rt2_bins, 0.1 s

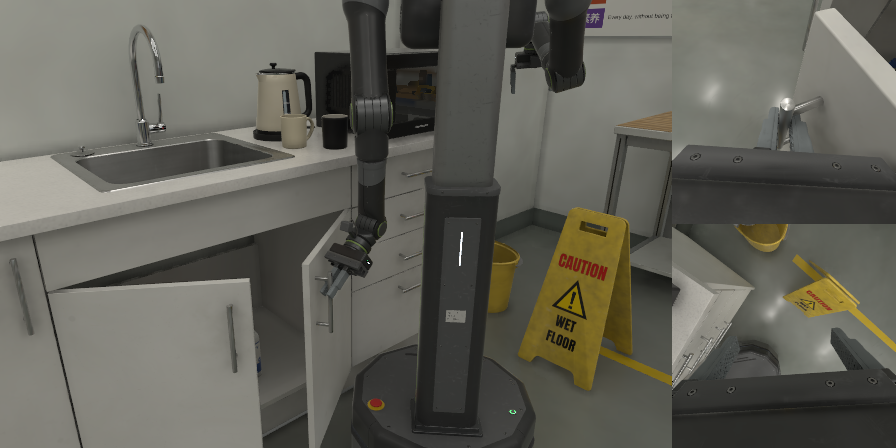R 590 -311 1055, 13 -9 -99, -5 -100 8, 110. L -142 306 646, -63 47 -62, 60 80 0, 12. Camera -1280 169 1246, 93 10 -35, 10 -100 -1

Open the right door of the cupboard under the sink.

0 128 128 128 128 128 128 0 128 116 128 127 128 136 254
